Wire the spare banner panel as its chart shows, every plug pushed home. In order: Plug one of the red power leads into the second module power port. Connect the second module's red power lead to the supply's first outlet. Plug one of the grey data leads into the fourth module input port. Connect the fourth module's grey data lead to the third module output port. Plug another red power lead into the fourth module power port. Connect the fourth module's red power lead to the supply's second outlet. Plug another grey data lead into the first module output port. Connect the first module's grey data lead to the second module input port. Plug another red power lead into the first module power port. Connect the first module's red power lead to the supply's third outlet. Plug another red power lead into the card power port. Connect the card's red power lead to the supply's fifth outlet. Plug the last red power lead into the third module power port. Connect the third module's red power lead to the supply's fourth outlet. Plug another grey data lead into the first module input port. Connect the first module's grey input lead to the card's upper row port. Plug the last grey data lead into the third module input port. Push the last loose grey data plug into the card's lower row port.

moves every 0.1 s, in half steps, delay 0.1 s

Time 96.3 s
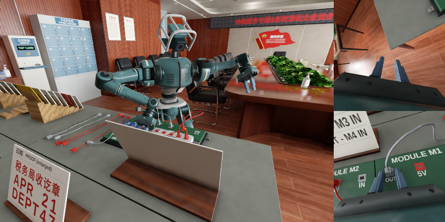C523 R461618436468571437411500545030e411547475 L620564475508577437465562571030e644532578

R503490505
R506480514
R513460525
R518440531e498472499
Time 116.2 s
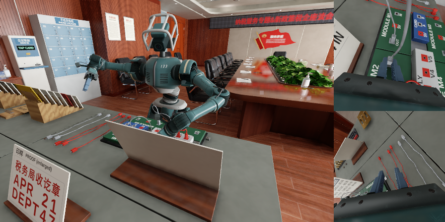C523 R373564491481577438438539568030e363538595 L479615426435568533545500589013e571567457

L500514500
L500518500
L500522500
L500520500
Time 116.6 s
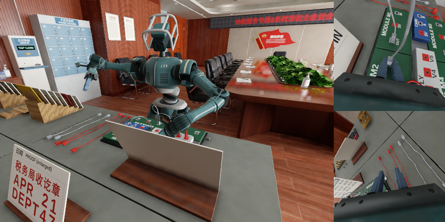C523 R373564491481576438438539568030e363538595 L479616426434568533545500589013e570568457

L500524500
L500528500
L502534501499500496500e496502499
L502536501
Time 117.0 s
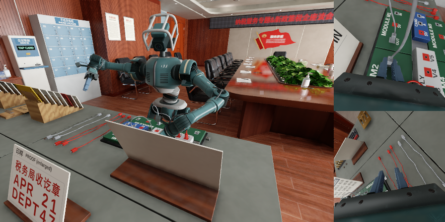C523 R373564492481576438438540568030e363538595 L479616426434567534545500589013e570568457

L502536501
hold
hold
L500528500
R506502500502498499503 L500522500
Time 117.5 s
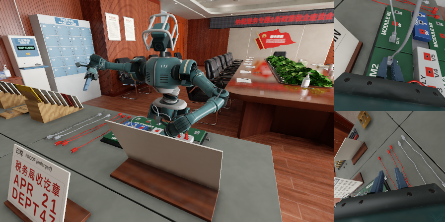C523 R373564492481576438438540568030e363538595 L479617426434567534546500589013e570568457

R519502508508496500500 L500508500
R540502518517494499500 L500502500499500496517
R565502534524490497500
R588502548533486495500 L504496499
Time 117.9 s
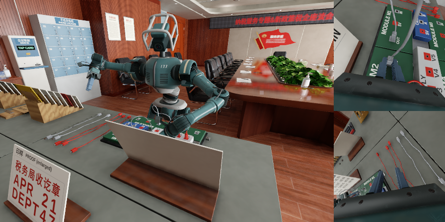C523 R381564496484583446436533569033e363537593 L479617426435568534546500589024e570567457

R602504558537484495500 L510486495
R605512559540482493500 L523468486
R605526559540482491500e501464448 L540450479
R598544555541480489500e502470444 L554430473
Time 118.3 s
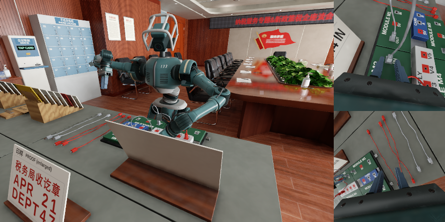C523 R402567508493595469428517567033e362530584 L484611423435569533546500589030e573564457

R585566551541480489500e501486442 L562416467
R568586544541480487500e499502441 L558404467
R558600536540480485500 L547394475
R545606530538480484500 L529390488
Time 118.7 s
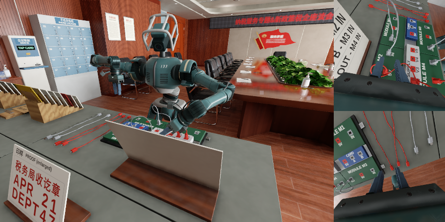C523 R417584517504600498420504559033e362530572 L496592417435569533546500589030e578557458

R537612528536480484500 L515384500
R530608524534480483500 L504396522
R527600521532482485500 L502410549
R521576515522486488500e507534456 L503438572
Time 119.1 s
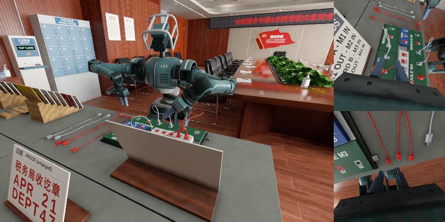C523 R424606522513596525412500548033e363540559 L498570422436569533546500589030e581550459

R514554510516492490500 L506456590
R506530506510496495500 L506472585
R503512503 L504484564502500501500
L502492536
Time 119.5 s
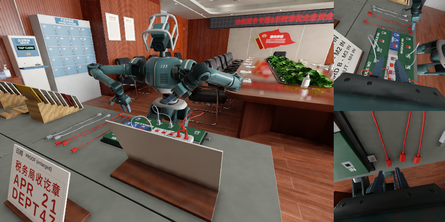C523 R426614524516593533410500544033e364543554 L499563438436569533545500589030e590548466

hold
R499500498 L499500502
hold
hold
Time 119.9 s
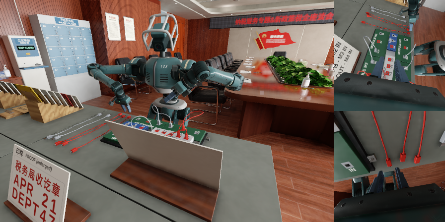C523 R426614523516593533410500544033e364543554 L499563440435569534546499589030e590548466

hold
hold
R500498500
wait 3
R499506502506500495500
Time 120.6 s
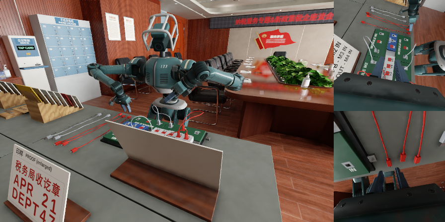C523 R426614523516593533410500544033e364543554 L499563440435569534546499589030e590548466

R501512504513500491500
R502524507525500487500
R504532507534500483500
R504534507537502482500
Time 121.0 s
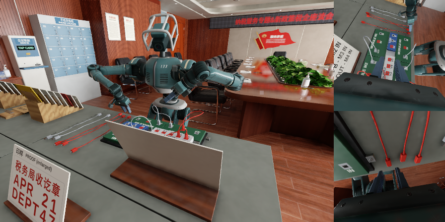C523 R426618525524585548410501544033e365548551 L499563440436569534546499589030e590548466

R502534507532502483500
R503530505524502489500
R501526502514500494500
R501520502
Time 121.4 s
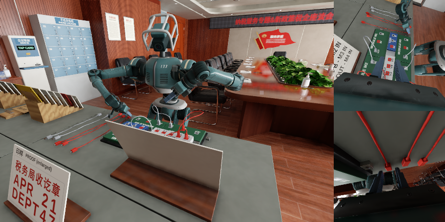C523 R427624526532572561411500545033e368555546 L499563440436569534546499589030e590548466

R500514500501500498467
R500506500500500500500
hold
hold
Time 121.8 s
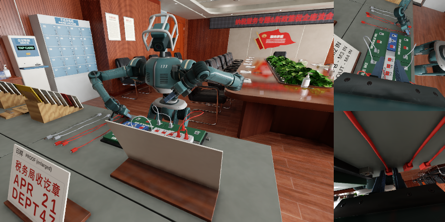C523 R427626526532571563411500545015e368556545 L499563440435569534546499589030e590548466

hold
hold
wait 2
R500492500
R501482498498500499500
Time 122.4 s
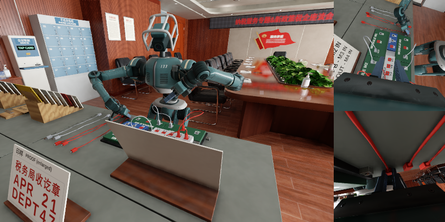C523 R427626526532571563411500545014e368555546 L499563440435569534546499589030e590548466

R501466490490500499500
R501450482482498499500
R505434468469496499500
R508426454459494498500e489448522
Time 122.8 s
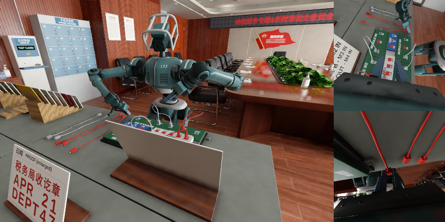C523 R428614521531581550410509543015e366550549 L499563440435569534546499589030e590548466

R509422442452494500500
R511420435449492501500
R513424429449492501500
R512424424453492503500
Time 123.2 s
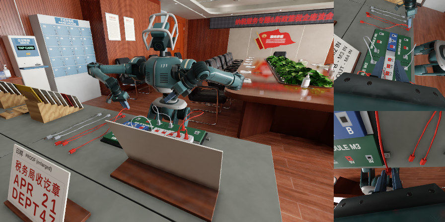C523 R430599509529593524408520533015e365540552 L499563440435569534546499589030e591547466

R513426422457492504500
R514426421458492506500
R514434421458492506500
R515440417458492508500e517466478
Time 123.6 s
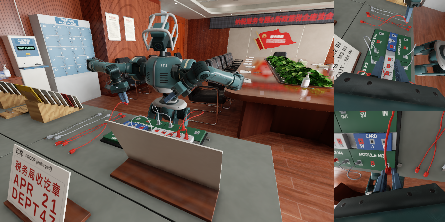C523 R433582490524597492405525519015e367532549 L499563440436569534546499589030e591547466

R517454409457492512500e521466471
R517468401454492515500 L500500500
R517482394451490517500
R516494392449490518500
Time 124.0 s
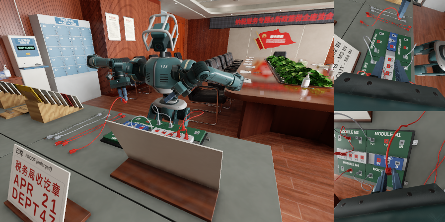C523 R437576469515591462402519505015e372527542 L499563440436569534546499589030e590548466

R517506394451492518500
R517516401452492519500
R512536418459494519500
R509558436468496515500
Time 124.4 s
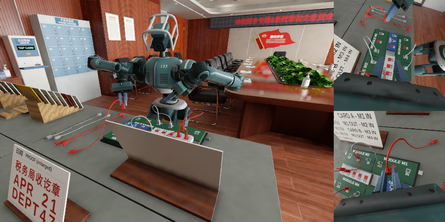C523 R440579452507578438400506496015e377530532 L499563440436569534546499589030e590548466

R506580458478498510500e514550469
R506592475486498506500e512554474
R502598488493500504500e508558481
R501596498e506562487
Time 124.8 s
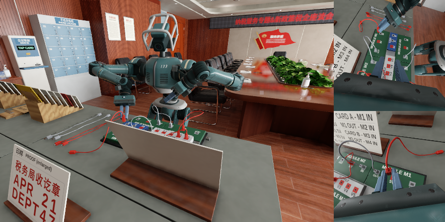C523 R441597445504570429400500494015e380541527 L499563440435569534546499589030e590548466

R499584502e504554493 Le502494501
R499566502e503542497
R499544502e502528499
R500526500e502518499
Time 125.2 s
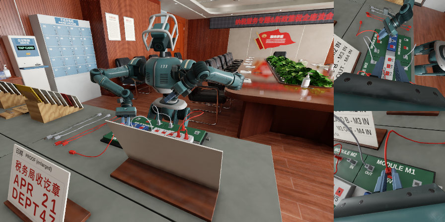C523 R441611445504570429400500495015e380550525 L499563440435569534546499589030e591547466

R500512500e500506500
hold
hold
hold
hold
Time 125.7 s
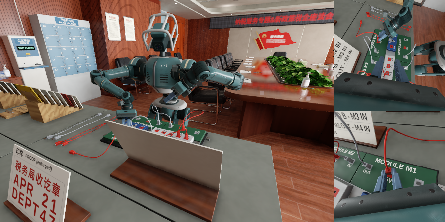C523 R441612445504570429400500495015e381551525 L499563440435569534546499589030e591547466

R500504500
R500508500499498502500
R500510500
R500510500
R500512500
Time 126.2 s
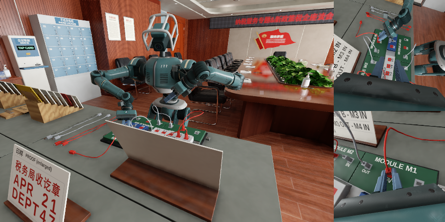C523 R441614445504570429400499494015e381552525 L499563440435569534546499589030e591547466

R500512500
R500512500
R499516502
R499518502
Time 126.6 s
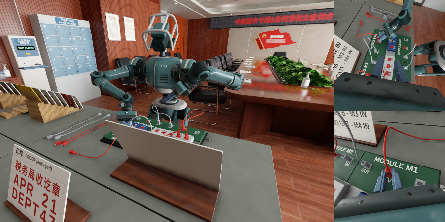C523 R441615445504569428400499494015e381553525 L499563440435569534546499589030e591547466

R500522500
R500524500
R500528500
R498532499
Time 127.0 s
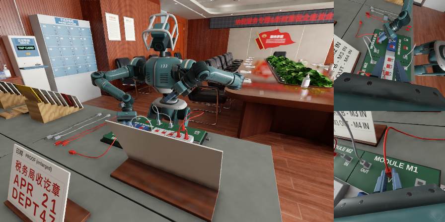C523 R441616445504569427400499494015e381555526 L499563440435569533546500589030e591547466

R498534499
hold
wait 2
R500514500
R500502500506502500515
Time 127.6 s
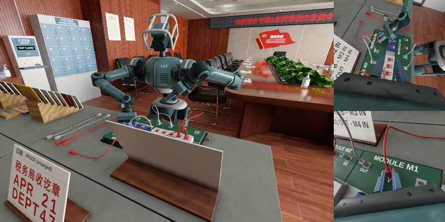C523 R441617445504569427400499494015e381555526 L499563440435569533546499589030e591547466

R500500500e504486493
hold
hold
R499498502
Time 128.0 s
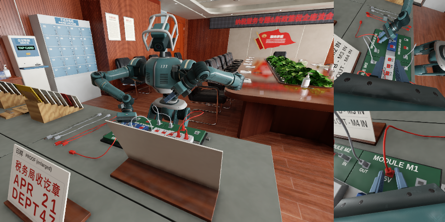C523 R441617445503570429400499495030e381554525 L499563440435569534546499589030e591547466

R500492506
R500482515
R497464530
R497448545
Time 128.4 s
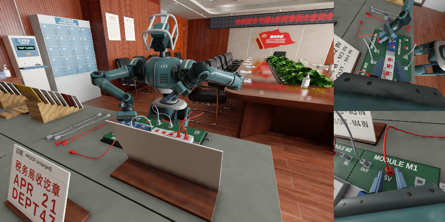C523 R441613448503570429400499495030e379552527 L499563440435569534546499589030e591547466

R497430558e472456531
R497418564e469444539
R498408562e473440540
R498402556e477436541
